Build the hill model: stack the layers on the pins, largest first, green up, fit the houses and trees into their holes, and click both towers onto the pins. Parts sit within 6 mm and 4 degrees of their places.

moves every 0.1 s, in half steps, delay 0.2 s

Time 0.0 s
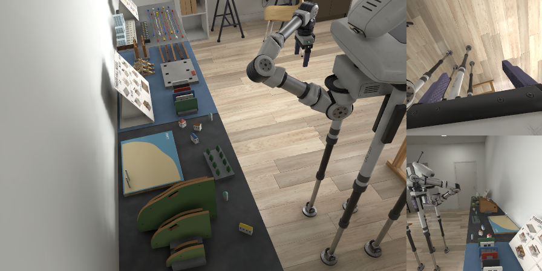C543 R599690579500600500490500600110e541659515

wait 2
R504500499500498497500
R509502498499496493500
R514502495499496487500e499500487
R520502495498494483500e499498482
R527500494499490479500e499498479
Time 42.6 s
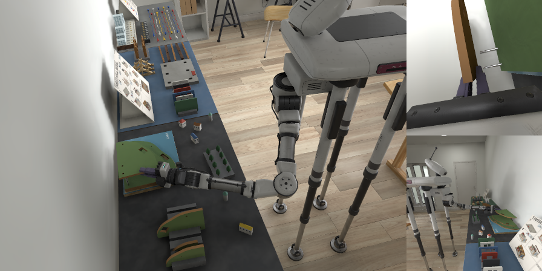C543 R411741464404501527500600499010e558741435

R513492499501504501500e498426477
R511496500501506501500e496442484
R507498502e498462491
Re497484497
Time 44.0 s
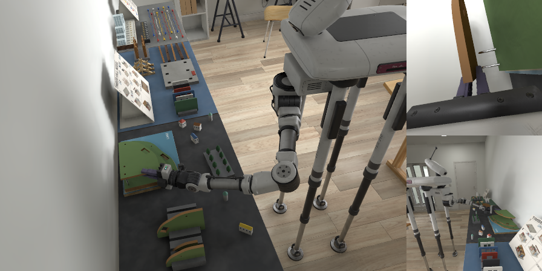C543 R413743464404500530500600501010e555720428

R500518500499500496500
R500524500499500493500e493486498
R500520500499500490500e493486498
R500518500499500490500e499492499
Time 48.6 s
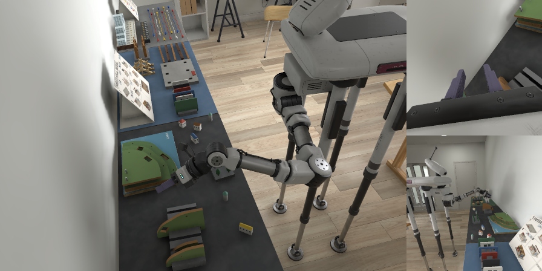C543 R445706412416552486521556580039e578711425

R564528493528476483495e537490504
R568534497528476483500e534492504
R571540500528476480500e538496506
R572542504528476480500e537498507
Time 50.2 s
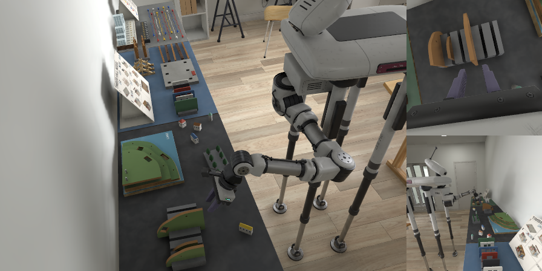C543 R484733411449586492484499599034e599710429

hold
R489486526494506500500
R475474553487512498500
R456470573479518495500e462462486
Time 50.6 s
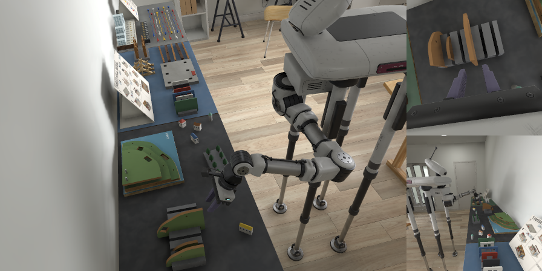C543 R484733411449586492484500599034e599710429

R439474575473522495500e444450484
R423486573472526496500e427456483
R415494567472526496500e416460485
R411508563471526495500e406470489
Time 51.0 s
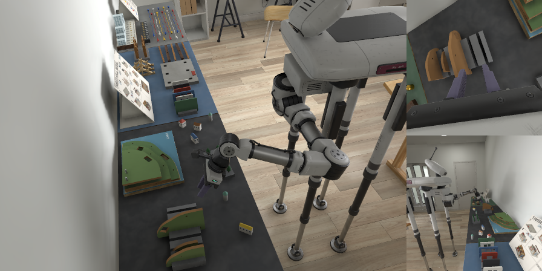C543 R474727425450586486498515599034e592703427

R408506557471528495500e403468495
R407510556471528495500e400474500
R406510554471526495500e395474507
R404512553469526496500e393476514
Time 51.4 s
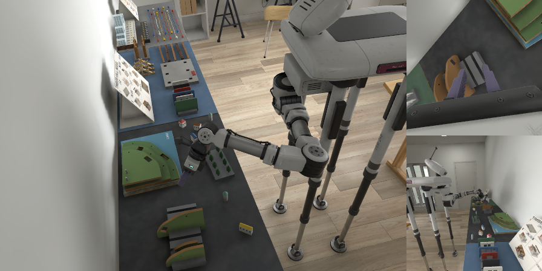C543 R456729438450584478517534592034e574696424

R404516553469526496500e394480521
R403516551472526496500e397482527
R400518551472526496500e395488534
R397520548472526496500e398490540
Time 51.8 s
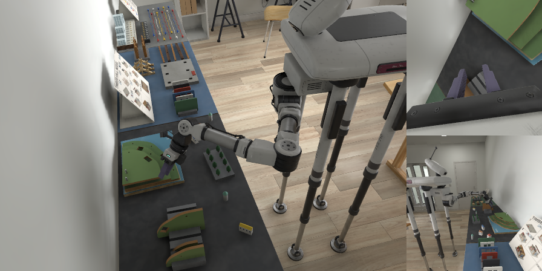C543 R437731449448580470534552578034e552691427

R397524548472526496500e400496545
R398530542473524495500e403502551
R398534540475522496466
R403540530479518498500
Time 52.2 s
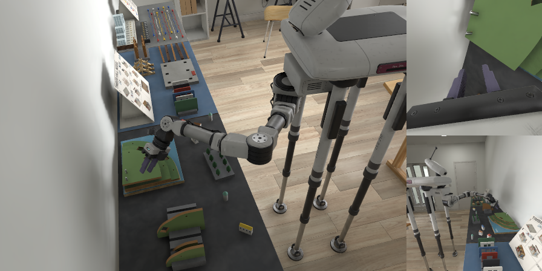C543 R416736459445575465549564560034e531689435

R411544525483514499500
R433544516489510500500
R456538511492508500500
R477524502e484506515
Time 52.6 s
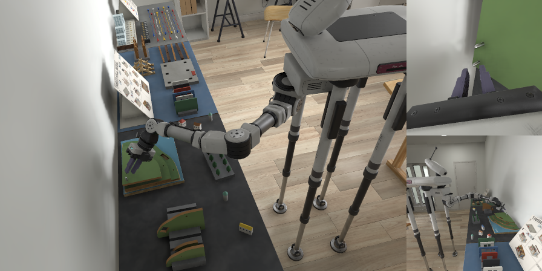C543 R397744465442571461556570544015e513692446

Re494500505
hold
hold
hold
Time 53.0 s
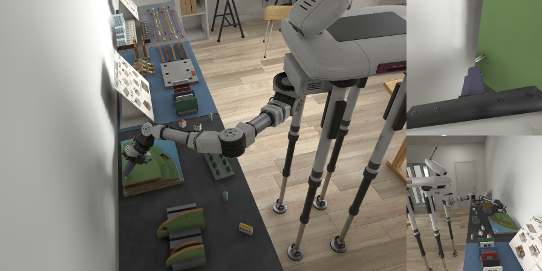C543 R393748466441570460558571541000e509695450

R500502500
R500506500
R500510500
R500514500
R500514500
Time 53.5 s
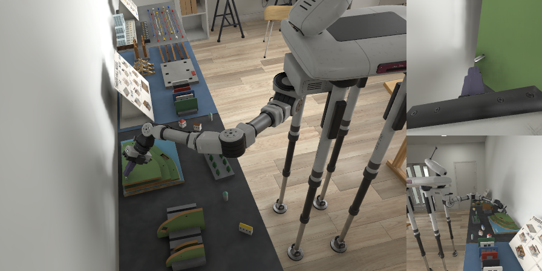C543 R393748466441571461558571541000e509695450

R500512500
R500512500
R501512501
R500500500
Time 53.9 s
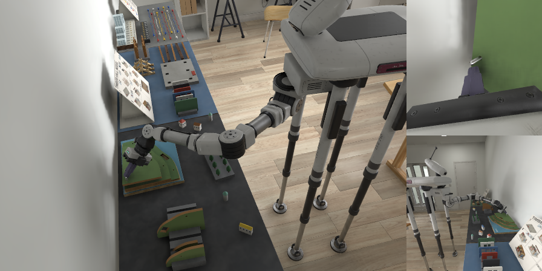C543 R393751466441570461558571541000e509697450

hold
hold
hold
hold
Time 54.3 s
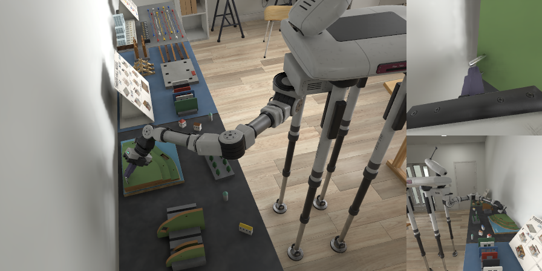C543 R393751466441570461558571541000e509697450

hold
R508470503
R523442501503498500534
R550440481513490502500
R580462457522480504500e569482445
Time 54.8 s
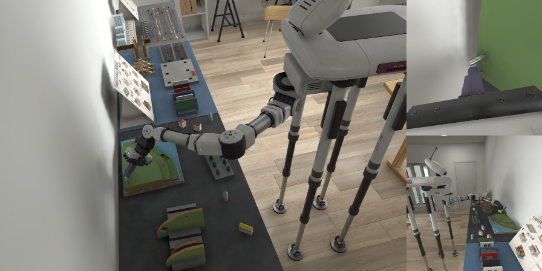C543 R393749466441571461558571541000e509696450

R597480440528474504500e588490436
R602484439528474504500e599498436
R602488439529474505500e602506442
R602488439531474504500e607510448
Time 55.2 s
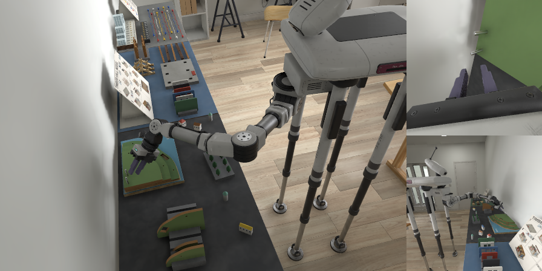C543 R407740459444574463551566555034e521692440

R602488439531474504500e607510456
R602488439531474504500
R602488439529472505500
R603488438528472504500
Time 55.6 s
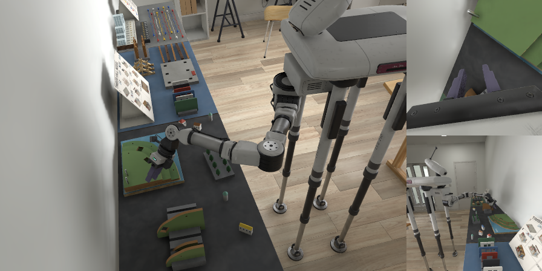C543 R427737447447579469537554576034e542694430

R602488439530474503500e611516485
R602486439531474504500
R602486439529474505500
R602486439529474505500
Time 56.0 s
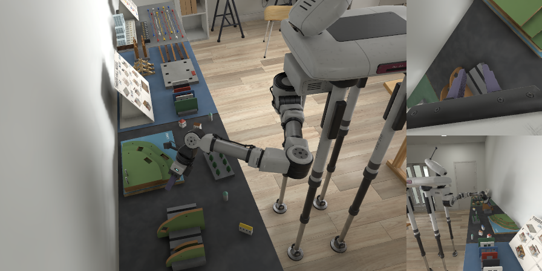C543 R448734435449583476520538590034e564698425

R600486440531474504500e600520511
R599486442531474504500
R594488443528474504500
R584496447525476504500
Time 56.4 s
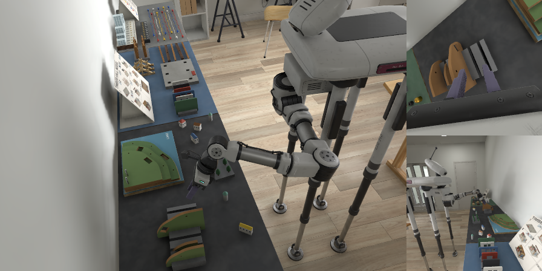C543 R468731423450585485502519598034e586703425

R548514461518484502500
R515530475511492500500
R496526490504496499500
hold
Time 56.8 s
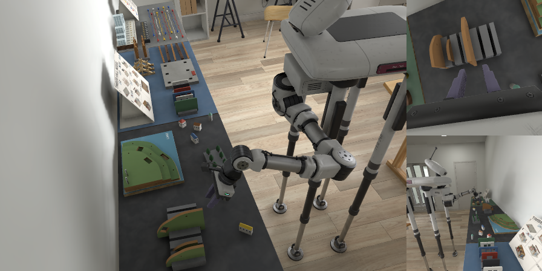C543 R484730412449586492486501599034e600708429

hold
hold
hold
hold
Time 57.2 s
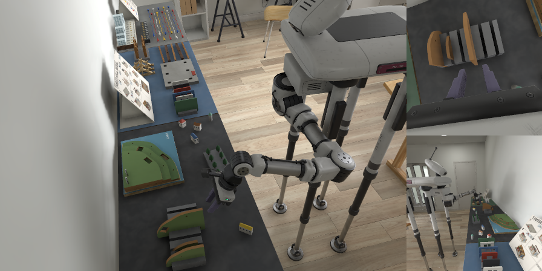C543 R484734411449586492484499599034e599710429

R489520497499502501500e497504500
R476538492
R468552492
R468552494
R470548497
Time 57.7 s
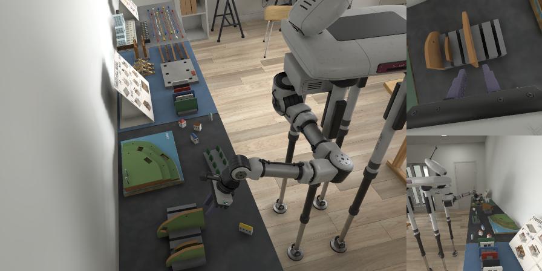C543 R481739410449586492485500599034e598711429

R476542498
R485526498
hold
hold
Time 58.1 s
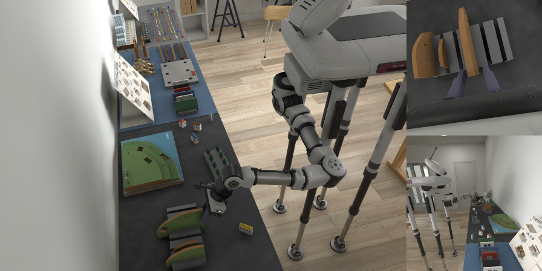C543 R475748409449586492485500599034e593716428

R500498500500500500466
hold
R500500500
hold
hold
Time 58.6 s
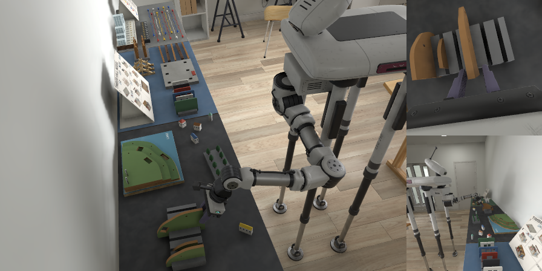C543 R475748409449586492485500599026e593717428

hold
R500496500
R500468500e499478496
R500436500e499458493
R497406503496504504500e492448491
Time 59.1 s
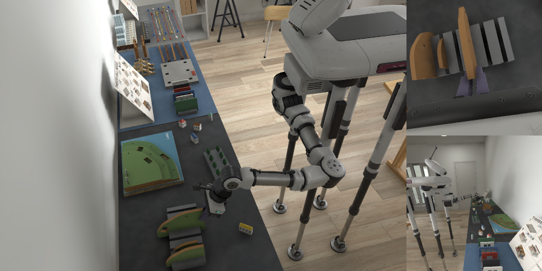C543 R475748409449586492485500599009e593717428

R494394505491508505500e497450494
R488400511484514512500e500460497
R482416516480520516500
R481438520475524517500
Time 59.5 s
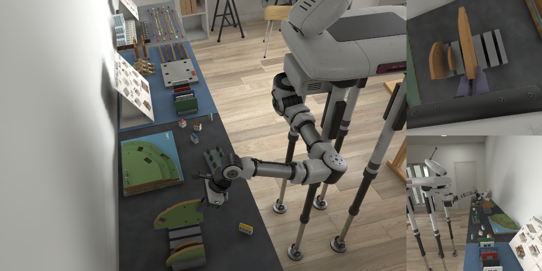C543 R474732410447585491487502599009e592708427

R481450523474526519500
R481460523472524520500
R479464522475524520500
R478470520474524519500
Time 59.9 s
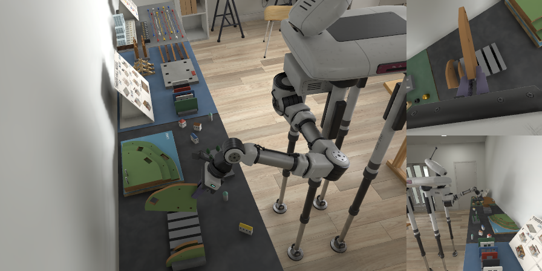C543 R471718414437576487502518598009e593705427

R477474519474526519500
R474480519474526519500e503520503
R471484519475524517500
R468492516474524519500
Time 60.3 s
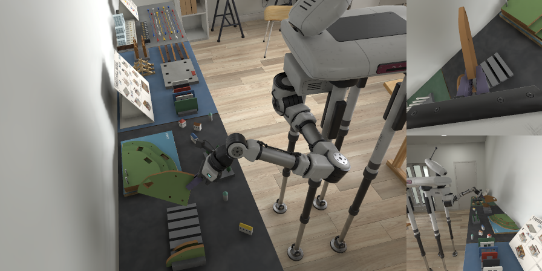C543 R467711418425564486515537592009e594709428

R464498514472524517500
R460508510474524516500
R454516509474524516500
R451524512472524517500
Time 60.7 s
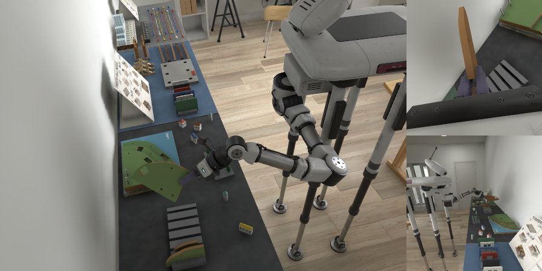C543 R460709421415552489524555580009e594715428

R448530518472524517500e477538505
R446532527472524517500
R443532536474522519500
R442534543474522522500
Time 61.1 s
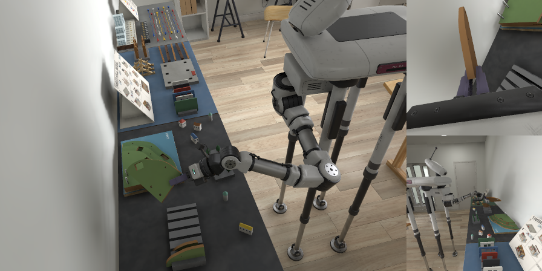C543 R451714424409541495529572563009e589722429

R437536550474522522500
R437538555474522522500
R437538561474520522500e456532508
R436538567475520523500
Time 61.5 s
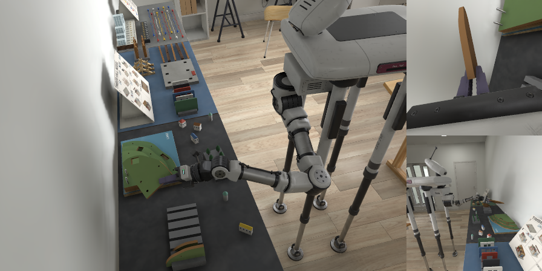C543 R439720432404528504526586544009e582731430

R436538570475520523500
R436538570475522523500
R436540570475522523500
R439540567476520522500
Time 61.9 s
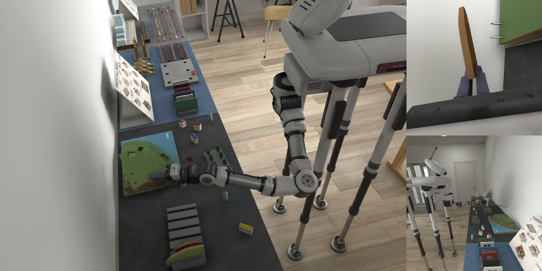C543 R425728445402514514517596524009e572737432

R447540560478516520500
R461540544484512515500
R475540529490508509500
R490526512496504504500
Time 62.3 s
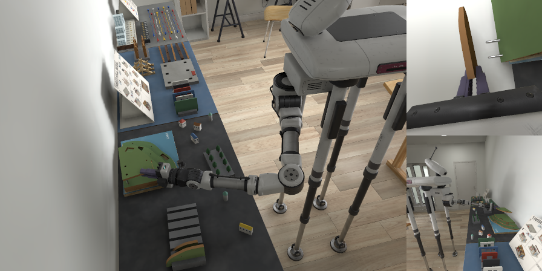C543 R413736459403502526504600506009e559723428

R497510506499502501500
hold
hold
hold
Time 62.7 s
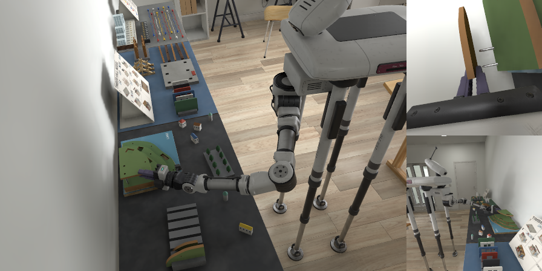C543 R410742462405499530500600501009e553720429

hold
R500512500
R497522500500500503500
R497528500499500501500
R500522500
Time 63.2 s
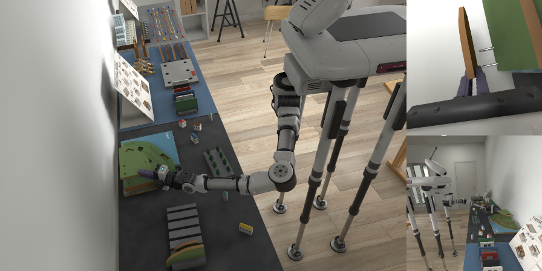C543 R410742462405499530500600501009e552720429

R500520500499500496500
R500522500499500493500
R500524500499500490500
R500522500499500490500
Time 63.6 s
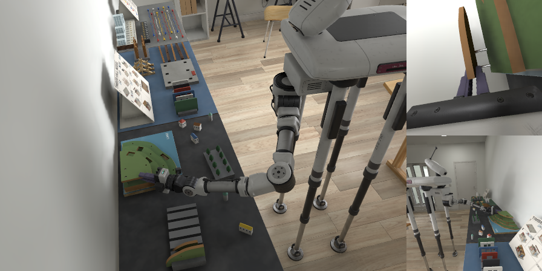C543 R409747462405500530500600500009e551722429

R500512500
hold
hold
hold
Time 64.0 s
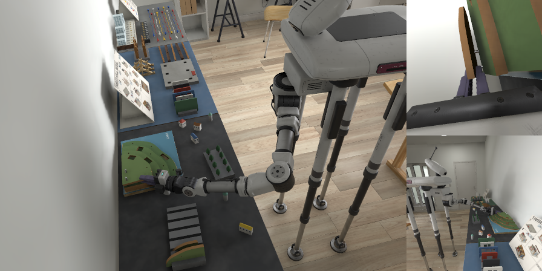C543 R409752462405506530506600499009e551721429

hold
hold
R499498501
hold
hold
hold
R500500500500500500510
R500500500500500500507
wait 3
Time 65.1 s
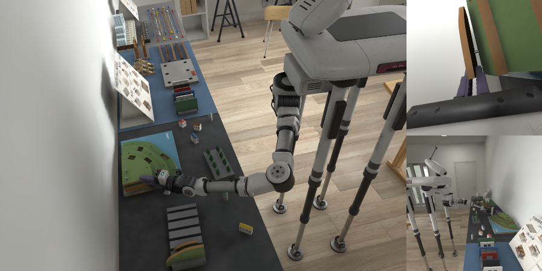C543 R409752462405506530506600499009e551722429

hold
R503500500
R517500495e514492495
R534500490e532488490
R550498484e546486488
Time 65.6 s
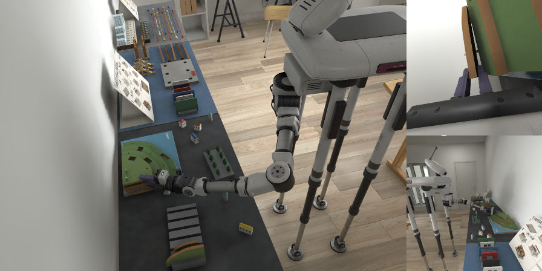C543 R409751462405506530506600499016e551722429

R557496483e556482487
R546470482501498499500e549472488
R532444482504496496518e543474490
R528444471512490492500e555510498
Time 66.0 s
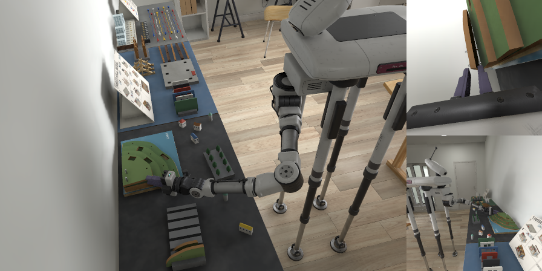C543 R418751460405506530506600499016e559719427

R534464458520484487500
R539480448526478484500e573640541
R541486444528476483500e559642552
R541494441528476483500e542604548
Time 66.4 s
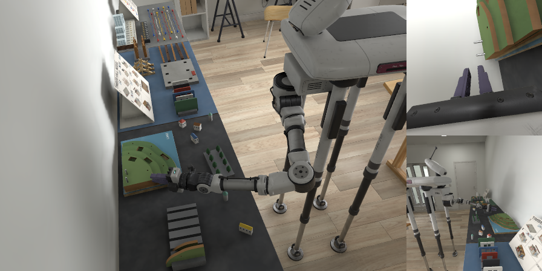C543 R425742454403509524511599507017e571722427

R541494441528476483500e531556531
R541496444528476483500e526536522
R539496442528476483500
R541496444528476483500
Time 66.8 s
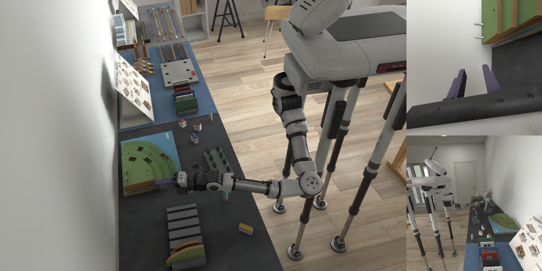C543 R434740442402518510520594529034e581744436

R542496442528476483500
R542494445526476481500
R541494444526476481500
R542496445528476483500
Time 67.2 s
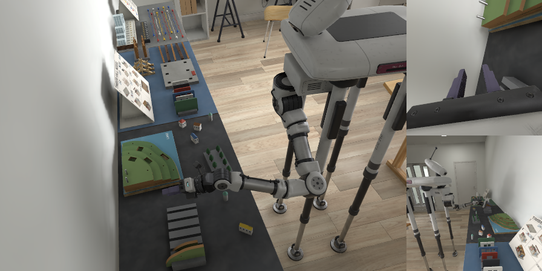C543 R442739431404529499524583550034e585747438

R543498444529476481500
R543496444529476481500
R542496445526476481500e513464485
R543496447526476481500
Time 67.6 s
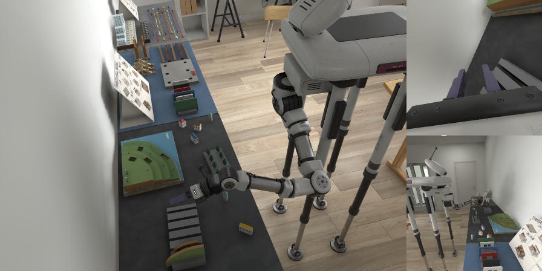C543 R451738419410542490524568569034e588744437

R545496445526476481500
R545496448528476483500
R543496447528476483500
R545496448528476483500
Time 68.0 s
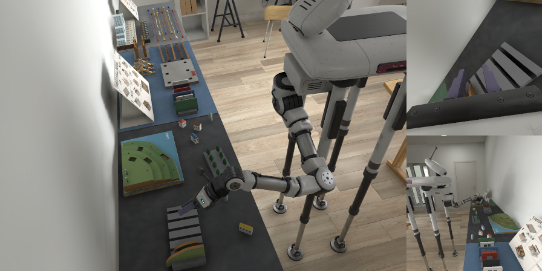C543 R459737408418556485519551584034e590737434

R545494448526476481500e502458485
R545496448528476480500e501452483
R545496448529476481500e496454484
R545496448528476483500e493460487
